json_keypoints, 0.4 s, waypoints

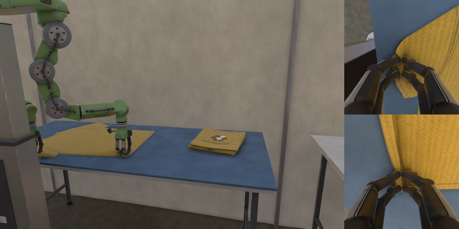R 257 -394 18, 0 0 -100, 100 -6 0, 0, tips 18 -9 147, 18 6 147, -18 8 147, -18 -7 147. L 173 103 19, 0 -1 -100, 100 -6 0, 0, tips 19 6 147, 18 -8 147, -18 -9 147, -18 6 147. Base. Camera -923 -918 548, 95 20 -24, 20 -98 -2
{"right": {"points": [256.9, -394.1, 138.1, 247.5, -393.7, 18.0, 267.4, -395.0, 18.1], "thumb": [18.4, -8.7, 147.1], "index": [18.4, 6.1, 147.1], "middle": [-18.4, 7.9, 147.5], "ring": [-18.4, -7.4, 147.5]}, "left": {"points": [172.4, 103.2, 139.2, 182.6, 102.0, 19.2, 162.6, 103.2, 19.2], "thumb": [18.5, 6.3, 147.2], "index": [18.4, -8.2, 147.0], "middle": [-18.4, -8.8, 147.2], "ring": [-18.4, 6.4, 147.4]}, "base": [0.0, 0.0, 0.000]}

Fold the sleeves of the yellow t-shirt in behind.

{"right": {"points": [258.9, -394.0, 149.7, 249.3, -393.4, 29.6, 269.3, -394.7, 29.7], "thumb": [18.4, 20.6, 128.6], "index": [18.4, -34.1, 117.6], "middle": [-18.4, -32.9, 117.7], "ring": [-18.4, 34.1, 116.9]}, "left": {"points": [178.1, 102.3, 171.5, 188.3, 101.4, 51.5, 168.1, 102.6, 51.5], "thumb": [18.5, -23.2, 128.5], "index": [18.4, 32.4, 118.5], "middle": [-18.4, 30.9, 118.8], "ring": [-18.4, -33.2, 117.9]}}
